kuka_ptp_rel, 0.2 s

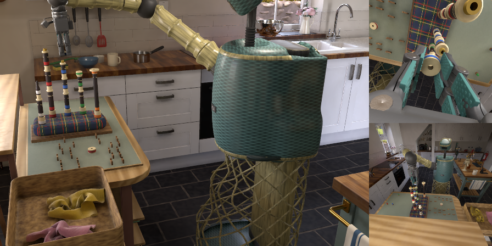R joints 131 34 60 74 124 97 28, 828 -253 388, -4 0 -100, 9 -100 0, 26. Torso joints 587. Base. Camera 724 1599 741, -22 -90 -36, -97 23 1

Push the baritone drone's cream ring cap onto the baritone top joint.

PTP_REL {A1 0.17, A2 1.16, A3 -0.17, A4 1.12, A5 -0.48, A6 -0.50, A7 -0.73}
GRIP(0.7)
